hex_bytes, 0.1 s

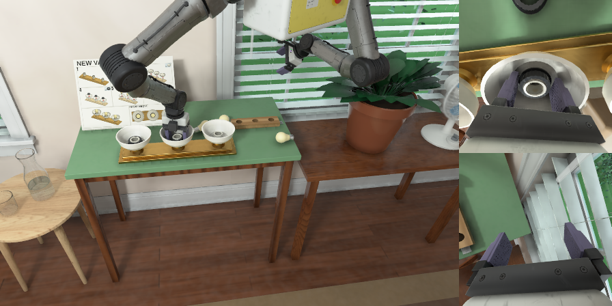R 249 644 1460, -60 67 44, 4 -53 85, 94. L -192 799 1083, 0 100 1, 99 0 -16, 57. Base. Camera 874, 1 63 78, 100 -2 0

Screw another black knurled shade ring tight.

8008008008008008000008038017FA80080080053D800800800
